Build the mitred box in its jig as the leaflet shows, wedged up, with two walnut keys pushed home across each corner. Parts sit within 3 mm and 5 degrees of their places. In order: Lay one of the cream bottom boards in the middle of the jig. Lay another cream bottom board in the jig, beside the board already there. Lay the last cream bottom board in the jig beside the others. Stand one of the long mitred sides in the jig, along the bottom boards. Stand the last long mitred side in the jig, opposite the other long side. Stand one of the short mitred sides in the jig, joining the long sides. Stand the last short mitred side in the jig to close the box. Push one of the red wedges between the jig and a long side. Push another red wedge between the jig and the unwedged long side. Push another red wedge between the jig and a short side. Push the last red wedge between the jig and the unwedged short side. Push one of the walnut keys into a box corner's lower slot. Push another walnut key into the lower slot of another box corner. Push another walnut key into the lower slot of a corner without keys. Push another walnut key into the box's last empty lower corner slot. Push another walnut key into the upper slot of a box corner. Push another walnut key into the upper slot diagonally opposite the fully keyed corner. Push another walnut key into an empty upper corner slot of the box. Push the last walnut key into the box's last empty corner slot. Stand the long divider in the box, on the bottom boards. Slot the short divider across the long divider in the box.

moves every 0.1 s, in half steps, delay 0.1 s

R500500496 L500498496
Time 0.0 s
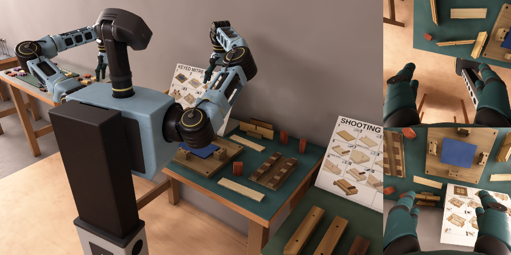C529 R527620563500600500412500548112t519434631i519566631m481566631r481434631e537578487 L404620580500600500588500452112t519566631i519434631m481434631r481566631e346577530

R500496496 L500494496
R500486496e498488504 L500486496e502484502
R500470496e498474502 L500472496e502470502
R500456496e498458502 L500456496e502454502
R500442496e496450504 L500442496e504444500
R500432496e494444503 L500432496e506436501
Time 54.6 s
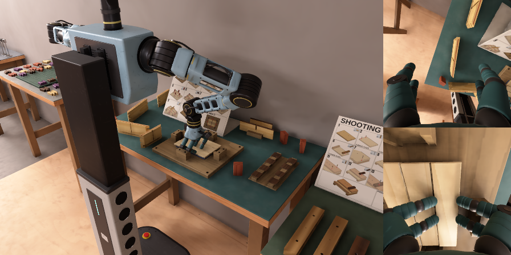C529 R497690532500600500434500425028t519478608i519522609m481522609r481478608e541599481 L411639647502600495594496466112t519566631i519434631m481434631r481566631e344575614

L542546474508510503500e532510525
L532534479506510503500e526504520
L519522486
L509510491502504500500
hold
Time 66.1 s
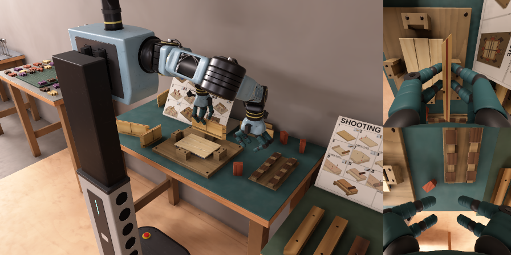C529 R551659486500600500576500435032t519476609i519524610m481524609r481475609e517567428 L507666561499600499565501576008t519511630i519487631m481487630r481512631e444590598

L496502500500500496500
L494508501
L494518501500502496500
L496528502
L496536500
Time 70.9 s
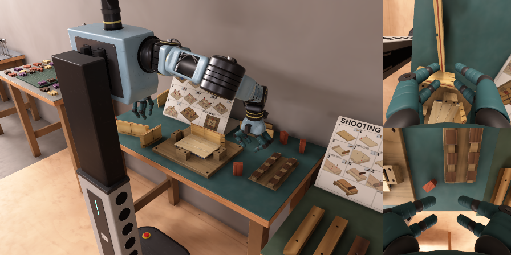C529 R551659486500600500576500435032t519476609i519524610m481524609r481475609e517567428 L433666580501600500543499590026t519521631i519479631m481479631r481521631e382582629

L460546502500496502500
hold
L494510499
hold
hold
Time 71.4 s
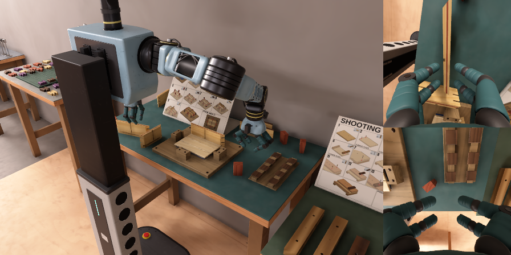C529 R551659486500600500576500435032t519476609i519524610m481524609r481475609e517567428 L424673582500600500540500591026t519521631i519479631m481479631r481521631e371585627

hold
L496520500
L496538500
L496548500
L498544500
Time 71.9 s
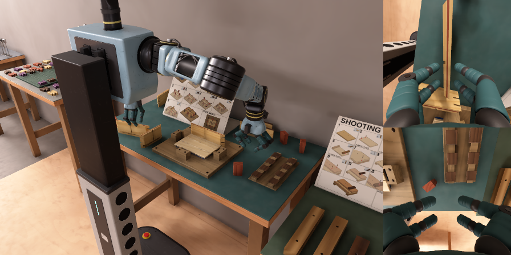C529 R551659486500600500576500435032t519476609i519524610m481524609r481475609e517567428 L424677581500600500540500592026t519521631i519479631m481479631r481521631e372587627

L498528500
hold
hold
hold
L498500500
hold
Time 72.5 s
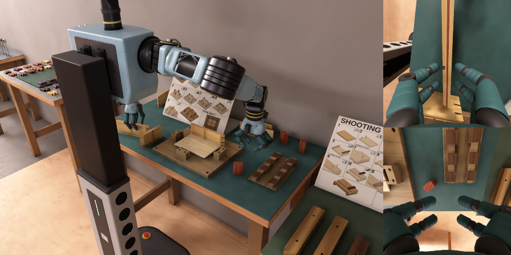C529 R551659486500600500576500435032t519476609i519524610m481524609r481475609e517567428 L424681582500600500540500592026t519521631i519479631m481479631r481521631e374589626

hold
Lt500494500i500505500m500504500r500495500
hold
Lt500494500m500504500
Lt500494500i500505500m500504500r500495500
Lt500494500i500505500m500504500r500496500
Lt500494499i500505500m500504500r500495500
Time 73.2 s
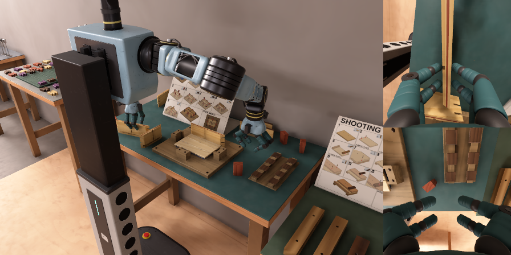C529 R551659486500600500576500435032t519476609i519524610m481524609r481475609e517567428 L424681582500600500540500592012t519513632i519485631m481484631r481515631e374589626

Lt500499499i500499500m500502500r500495500
Lt500500499m500499500r500495500
Lt500495499i500506498m500505499r500497499
Lt500489496i500516494m500514495r500490495
Lt500485494i500524490m500522490r500482491
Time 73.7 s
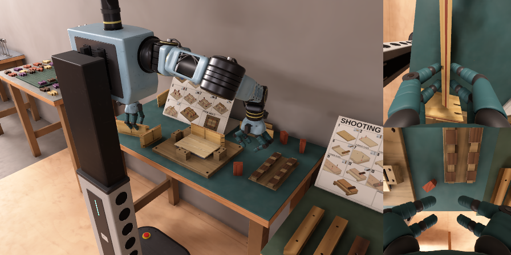C529 R551659486500600500576500435032t519476609i519524610m481524609r481475609e517567428 L424681582500600500540500591012t519512631i519484631m481484631r481511631e374589626

Lt500484492i500525488m500523488r500479489
Lm500522489
L498492500
L500482498500496500500i500523489e488502497
L519458492500468500500e494508495
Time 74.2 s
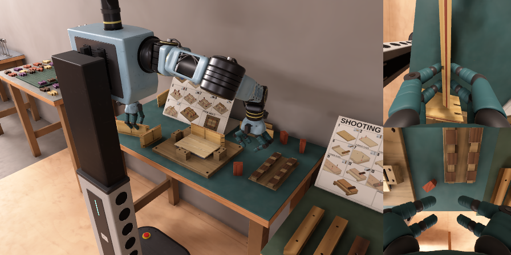C529 R551659486500600500576500435032t519476609i519524610m481524609r481475609e517567428 L424681582500600500540500591008t519510631i519486631m481487631r481511631e374589626

L540436483500438500500
L556420479500414500500
L562414477502406500500
L564414478500402500500
L563416473500402500500
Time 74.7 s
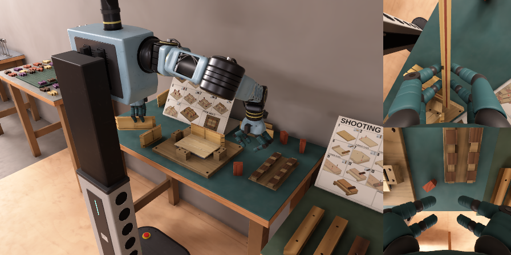C529 R551659486500600500576500435032t519476609i519524610m481524609r481475609e517567428 L432669579500600500500500600008t519510631i519486631m481487631r481511631e377591627

L557428463500400500500
L553444448500400500500e587522496
L548468430500400500500e600532485
L547488418500402500500e603546471
L556502415500402498500e602558457
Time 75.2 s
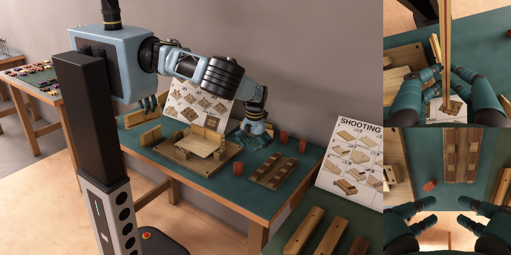C529 R551659486500600500576500435032t519476609i519524610m481524609r481475609e517567428 L445655569499600500430499571008t519510631i519486631m481487631r481511631e397597625

L565508417500402498500e597562444
L575508422500400498500e592560436
L581508427498400498500
L583508429498400498500
L584508429500400498500
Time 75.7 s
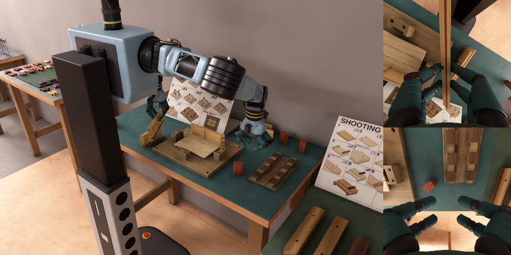C529 R551659486500600500576500435032t519476609i519524610m481524609r481475609e517567428 L458657554499600500401499516008t519510631i519486631m481487631r481511631e413607615

L583508429500400498500
L582508431500402496500
L580510433500404496500
L574516438500412496500
L554534455500434498500
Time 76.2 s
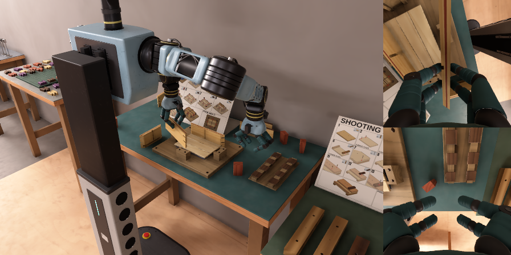C529 R551659486500600500576500435032t519476609i519524610m481524609r481475609e517567428 L476659540499600500415499448008t519510631i519486631m481487631r481511631e427616597

L532550473500460498500
L513544489500480496500e501508484
hold
hold
hold
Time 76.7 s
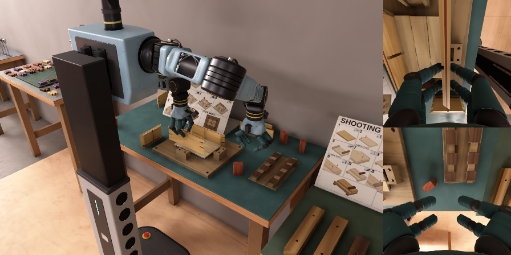C529 R551659486500600500576500435032t519476609i519524610m481524609r481475609e517567428 L484666533499600500435500424008t519510631i519486631m481487631r481511631e430619588

hold
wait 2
L496500500
hold
hold
L496502500498502500500
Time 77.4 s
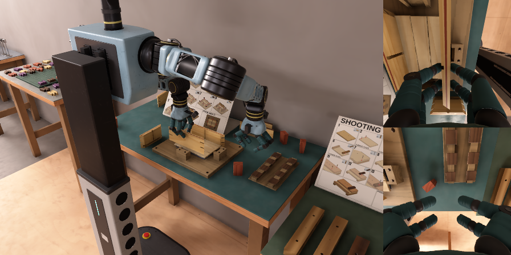C529 R551659486500600500576500435032t519476609i519524610m481524609r481475609e517567428 L484666534500600500435500424008t519510631i519486631m481487631r481511631e430619588

L496504498498504500500t500486493i500524488r500479488
L494508497
L496510498
L496512500
L496514500
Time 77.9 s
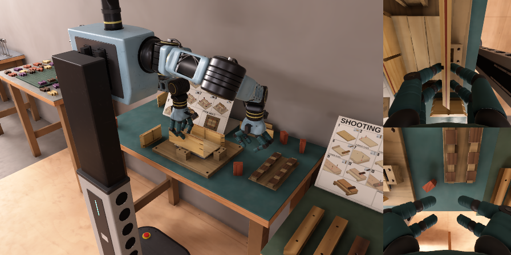C529 R551659486500600500576500435032t519476609i519524610m481524609r481475609e517567428 L483668533500600499434499425008t519510631i519486631m481486631r481511630e429619588

L496514500
L498514500
L498512500
L498512500
L496512500
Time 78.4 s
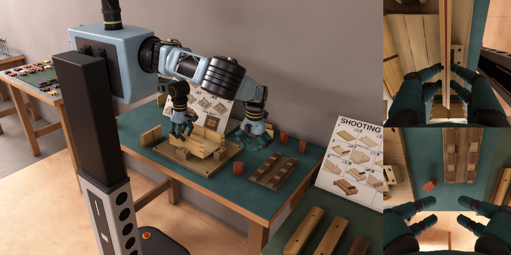C529 R551659486500600500576500435032t519476609i519524610m481524609r481475609e517567428 L483671533500600499434499425008t519510631i519486631m481486631r481511630e429620587

L496514500
L496514500
L498514500
L498514500
L498514500
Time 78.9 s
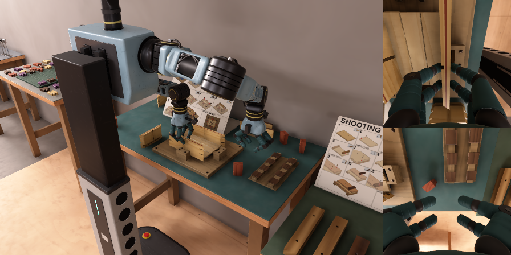C529 R551659486500600500576500435032t519476609i519524610m481524609r481475609e517567428 L483674533500600499434499425008t519510631i519486631m481486631r481511630e428621587

L496512500
L496512500
L496510500
hold
hold
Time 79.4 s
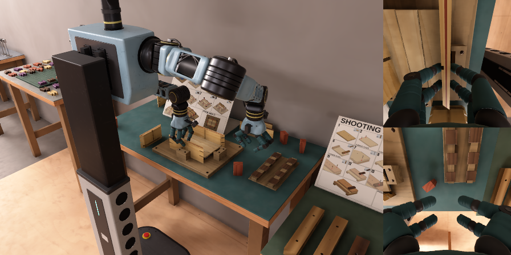C529 R551659486500600500576500435032t519476609i519524610m481524609r481475609e517567428 L483677533500600499434499425008t519510631i519486631m481486631r481511630e428621587

L498498500
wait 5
L498500502
L500500502
L502500504502500498500
L503500506
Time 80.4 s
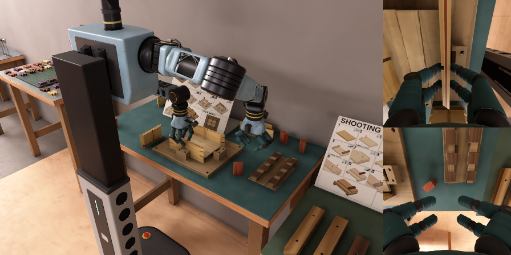C529 R551659486500600500576500435032t519476609i519524610m481524609r481475609e517567428 L484677533500600499434499425008t519510631i519486631m481486631r481511630e428621587

L503500506505500494500
L501498506506500495500
L501498506506500495500
L502498504506500495500
hold
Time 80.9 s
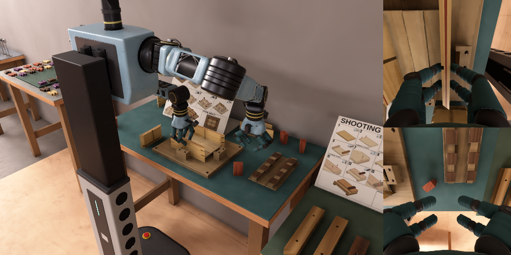C529 R551659486500600500576500435032t519476609i519524610m481524609r481475609e517567428 L485677535503600503434504425008t519510631i519486631m481486631r481511630e428621587

hold
hold
Rm500500501 Lt500486494r500480489
Rt500495507i500505507m500505507r500495507
Rt500483517i500518517m500518518r500482517
Rt500470521i500532521m500532521r500468521
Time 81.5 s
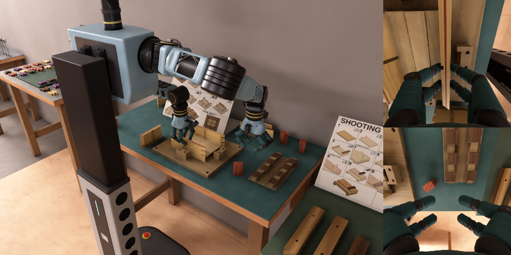C529 R551659486500600500576500435045t519469618i519530617m481530617r481470617e517567428 L485677535504600504434506425008t519510631i519486631m481487631r481511630e428621587

Rt500467514i500532515m500532515r500468515
Ri500526506m500526506r500474506
hold
Rt500495500
Rr500498500
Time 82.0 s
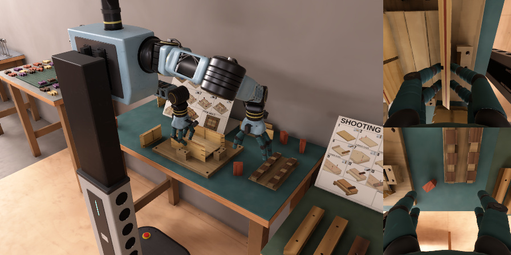C529 R551659486500600500576500435112t519436631i519565631m481565631r481435631e517567428 L485677535504600504434506425008t519510631i519486631m481487631r481511630e428621587

L498500502t500490496i500519491m500517492r500484493
Lt500497499i500507498m500506498r500495498
L498500502500500500500t500501500i500499500m500499500r500501500
L496498500498500502500t500503500i500497500m500497500r500503500
L496496500496500504500t500504500i500495500m500495500r500504500
L496488500494500505500t500510500i500492500m500492500r500509500
L496476504492500505500t500508500i500495500m500495500
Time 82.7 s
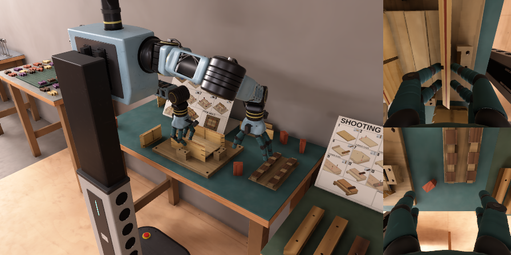C529 R551659486500600500576500435112t519434632i519566631m481566631r481434631e517567428 L485677535503600503434504425015t519514631i519483631m481483631r481514631e428621587

L492448519494494505500t500505500i500498500m500498500r500505501
L484426541496486504500t500501500
L471434582500470502500
L457456621500456500500
L449478646502446500500e412494585
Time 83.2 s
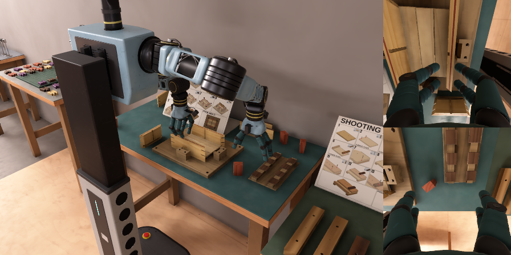C529 R551659486500600500576500435112t519434632i519566631m481566631r481434631e517567428 L483667541501600499439499421027t519521631i519479632m481479631r481521631e426620592

L444488658502442502500
L442492660502442502500
L442492660502442502500
L444492660502440502500
L444490660502440502500
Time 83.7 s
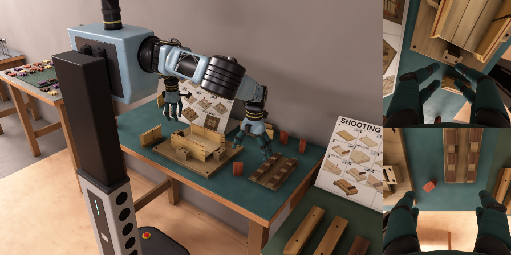C529 R551659487500600500576500435112t519434632i519566631m481566631r481434631e517567428 L473664572501600499474499403027t519521631i519479632m481479631r481521631e405618608

L442490660502440502500e408466542
L442490662502442500500e412462537
L442492662502442500500e421460531
L442492660502442500500
L444490658502442502500
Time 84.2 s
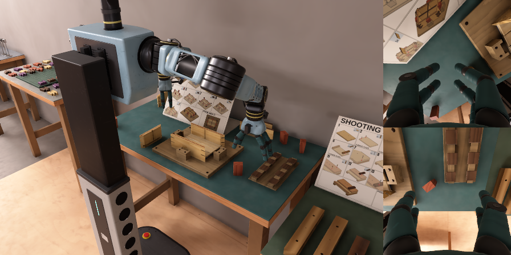C529 R551659486500600500576500435112t519434632i519566631m481566631r481434631e517567428 L462662605501600499516499401027t519521631i519479632m481479631r481521632e386612617

L444490658502442500500
L444490658502442500500
L442490658502442500500
L444490658502442500500
L447490650502444500500
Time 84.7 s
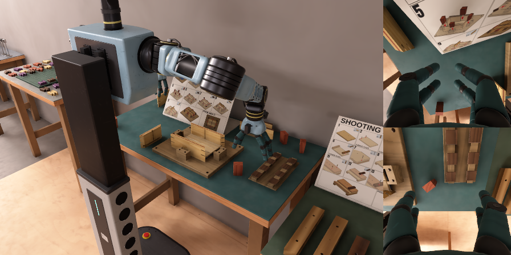C529 R551659486500600500576500435112t519434632i519566631m481566631r481434631e517567428 L451660637500600499555499416027t519521631i519479632m481479631r481521632e376605620

L461494607504460500500
L477496556
hold
hold
hold
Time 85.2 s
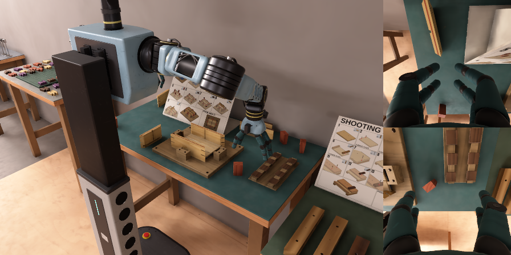C529 R551659487500600500576500435112t519434632i519566631m481566631r481434631e517567428 L443659658500600500575500433027t519521631i519479632m481479631r481521632e376603621

L498500498500500500500
R481500514t500512500i500488500m500488500r500512500
R448502542
R418504565i500489499m500489499r500511499
R401504580t500509499i500490499m500490499r500510499
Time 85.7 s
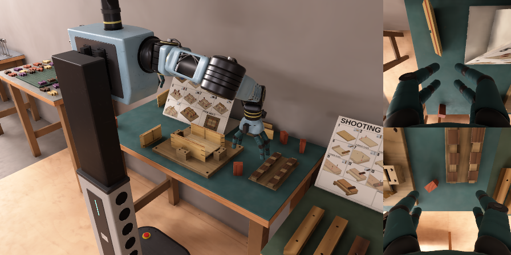C529 R548659489500600500576500435099t519443632i519558632m481558632r481442632e517567429 L443659658500600500575500433027t519521631i519479632m481479631r481521632e376603621

R394506585t500510500i500489500m500489500r500511500
R394506587t500510499i500488500m500488500r500512500
R396506587t500511500i500488500m500488500r500512500
R398504587t500511500i500488500m500489500r500512500
R398504589t500512500i500488500m500488500r500512500
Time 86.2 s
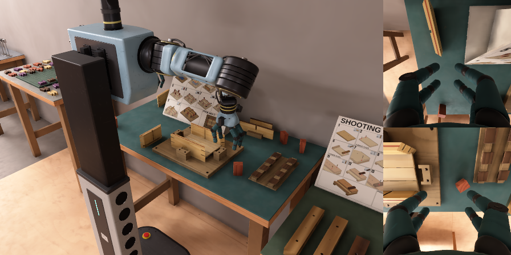C529 R526661508500600500576499435065t519459631i519541631m481541631r481459631e531573441 L443659658500600500575500433027t519521631i519479632m481479631r481521632e376603621

R398504591t500512500i500488500m500488500r500512500e574546623
R398504589t500512500i500488500m500488500r500512500e566544640
R398504585t500508500i500492500r500508500e553544651
R395506579t500506498i500490498m500490498r500510498e537548652
R389506575t500504500i500495500m500495500r500505500
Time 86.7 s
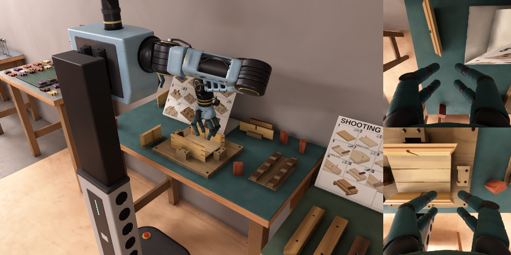C529 R507662525500600500576499435035t519475631i519526631m481526631r481474631e543580463 L443659658500600500575500433027t519521631i519479632m481479631r481521632e376603621

R384504568t500506499i500491498m500491498r500509498
R380504564t500513496i500482494m500482494r500518494
R378504560t500499500i500501500m500501500r500499500
R378506560i500506502r500494502
R380506564m500509503
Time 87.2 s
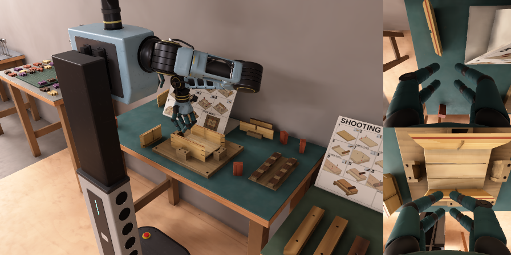C529 R484663540500600499576499435010t519486629i519512628m481512628r481488628e543592495 L443659658500600500575500433027t519521631i519479632m481479631r481521632e376603621

R382506568 L500498498
R387504570
R391506573
R398510569
R408518562
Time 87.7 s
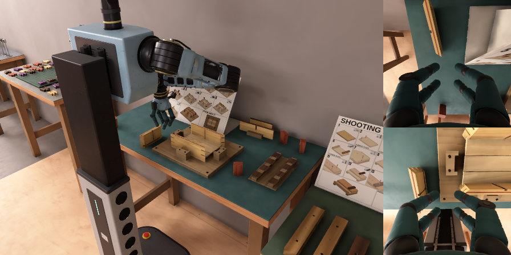C529 R460665554500600499576499435026t519479631i519521631m481520631r481479631e528602521 L443659658500600500575500433027t519521631i519479632m481479631r481521632e376603621

R430528548
R453544532
R474544518
hold
R498514500
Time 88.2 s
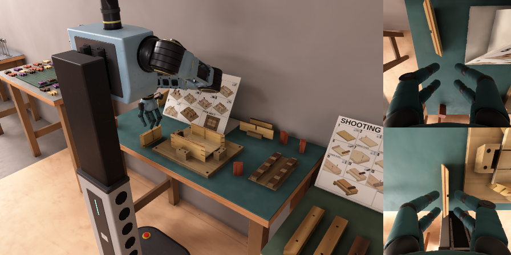C529 R445671564500600499576499435026t519479631i519521631m481520631r481479631e514607531 L443659658500600500575500433027t519521631i519479632m481479631r481521632e376603621

hold
hold
hold
R502520498
R502538498
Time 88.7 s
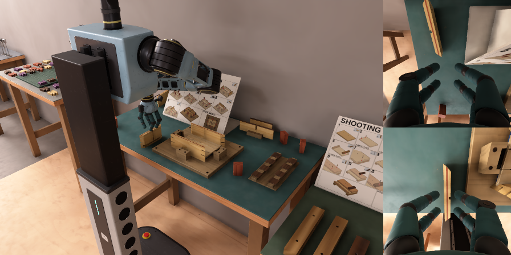C529 R445673564500600500576500435026t519479631i519521631m481520631r481479631e513608531 L443659658500600500575500433027t519521631i519479632m481479631r481521632e376603621

R502548498
R500544498
R500528498
hold
hold
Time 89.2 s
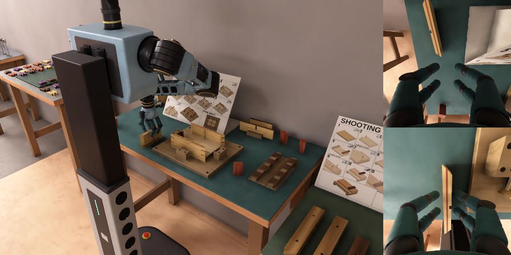C529 R445681565500600500576500435026t519479631i519521631m481520631r481479631e512610530 L443659658500600500575500433027t519521631i519479632m481479631r481521632e376603621

hold
hold
Rt500504500i500495500m500496500r500505500
hold
Rt500504500i500495500m500496500r500505500
Rt500504500i500495500m500496500r500505500
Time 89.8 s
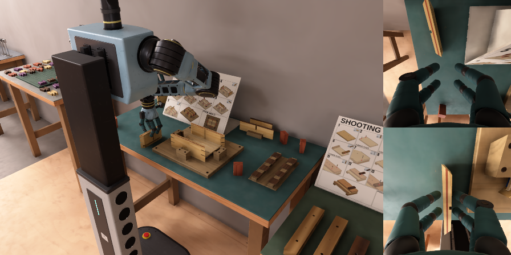C529 R445682565500600500576500435019t519482631i519517631m481518631r481483631e512611530 L443659658500600500575500433027t519521631i519479632m481479631r481521632e376603621

Rt500504500i500495500m500496500r500505500
Rt500504500i500495500m500496500r500505500
Rt500504500i500499500m500496500r500501500
Rt500502499i500495498m500497499r500505498
Rt500507497i500487494m500488495r500513494
Rt500512494i500479489m500480490r500521489
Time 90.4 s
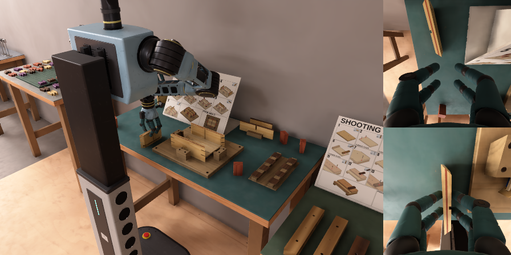C529 R445681565500600500576500435011t519486631i519514631m481514631r481486631e512611530 L443659658500600500575500433027t519521631i519479632m481479631r481521632e376603621

R500496496t500513494i500478489m500478489r500522489
R500488496
R502458496500502500500
R504414496500504500500
R515394489500520500500
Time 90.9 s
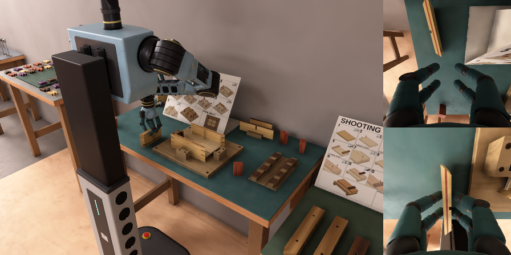C529 R445679565500600500576500435008t519488630i519512630m481513630r481488630e512610530 L443659658500600500575500433027t519521631i519479632m481479631r481521632e376603621

R534404481500542500500
R555432469500566500500
R570456460498584500500
R578472457498594498500
R582478455498598498500
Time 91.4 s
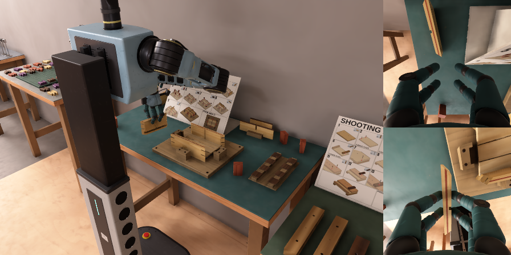C529 R453662561499600501552501415008t519488630i519512630m481513630r481488630e521606526 L443659658500600500575500433027t519521631i519479632m481479631r481521631e376603621

R582480455498600498500
R582480455498600498500
R582482455498602498500
R584482455498602500500
R584482455500600500500
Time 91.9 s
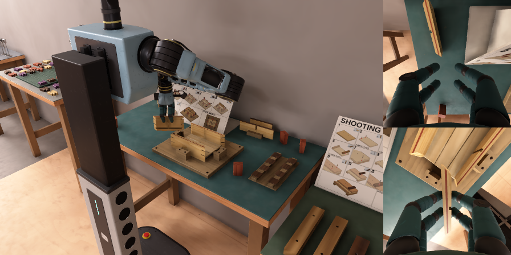C529 R470658552500600500484500401008t519488630i519512630m481513630r481488630e532607508 L443659658500600500575500433027t519521631i519479632m481479631r481521632e376603621

R584480455500600500500
R584480457498600498500
R586480461498600498500
R584482463498600498500
R586482463498598498500
